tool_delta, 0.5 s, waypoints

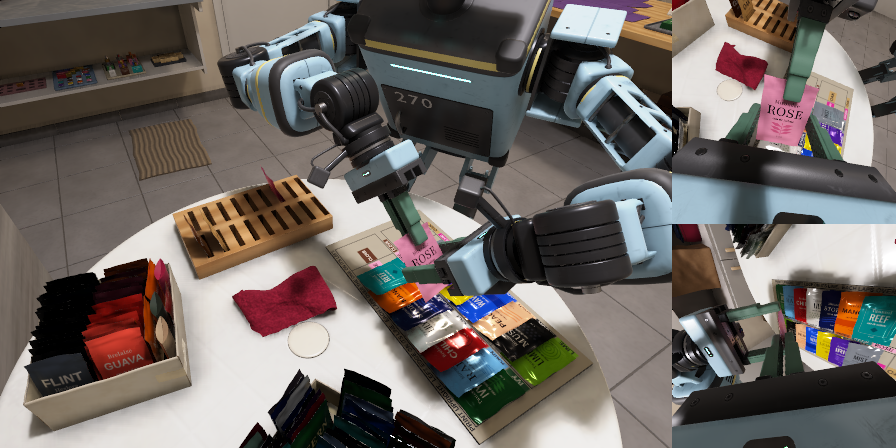R 108 387 413, 47 71 -52, -46 70 54, 5. L 129 409 386, -47 69 55, 76 0 65, 63. Base. Camera 570, 0 66 75, 100 0 0

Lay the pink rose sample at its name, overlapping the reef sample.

R500500491500500500514 L496500500500500500497 B500500500
